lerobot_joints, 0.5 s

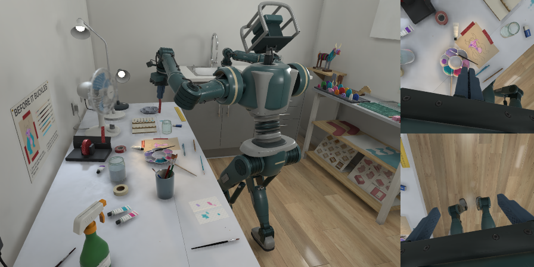R joints 98 20 -85 86 -83 98 -113, 478 -52 266, 0 0 -100, 0 -100 0, 110. L joints 85 126 -57 129 105 -97 25, 211 490 320, 24 8 -97, 34 -94 0, 1. Torso joints 349. Base. Camera -972 869 685, 81 -42 -42, -44 -90 3
{"right_j1.pos": 98.3, "right_j2.pos": 20.3, "right_j3.pos": -85.1, "right_j4.pos": 86.5, "right_j5.pos": -82.6, "right_j6.pos": 98.3, "right_j7.pos": -112.9, "right_grip.pos": 100, "left_j1.pos": 84.9, "left_j2.pos": 126.3, "left_j3.pos": -56.7, "left_j4.pos": 128.7, "left_j5.pos": 105.1, "left_j6.pos": -96.9, "left_j7.pos": 25.4, "left_grip.pos": 1, "t1.pos": 348.9, "forward.pos": 0.0, "left.pos": 0.0, "turn_left.pos": 0.0}

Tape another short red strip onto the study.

{"right_j1.pos": 98.4, "right_j2.pos": 20.4, "right_j3.pos": -85.0, "right_j4.pos": 86.6, "right_j5.pos": -82.6, "right_j6.pos": 98.2, "right_j7.pos": -112.8, "right_grip.pos": 100, "left_j1.pos": 84.9, "left_j2.pos": 126.3, "left_j3.pos": -56.6, "left_j4.pos": 128.8, "left_j5.pos": 105.2, "left_j6.pos": -97.0, "left_j7.pos": 25.5, "left_grip.pos": 0, "t1.pos": 348.9, "forward.pos": 31.3, "left.pos": -5.0, "turn_left.pos": 14.2}
